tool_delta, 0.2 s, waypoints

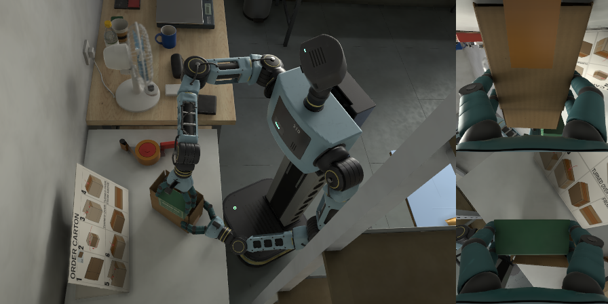R -58 1213 529, -17 94 -30, -87 0 49, 104, tips 19 -59 132, 19 61 132, -19 64 131, -19 -63 131. L 7 1393 549, -84 1 55, -55 0 -84, 105, tips 19 60 131, 19 -61 131, -19 -62 131, -19 61 131. Base. Camera 1489, 9 85 51, 99 -10 0

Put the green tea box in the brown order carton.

R500500499500500500485t500517503i500471504m500469505r500528504 L500527475498500500486t500486503i500524504m500516503r500484503 B489497471
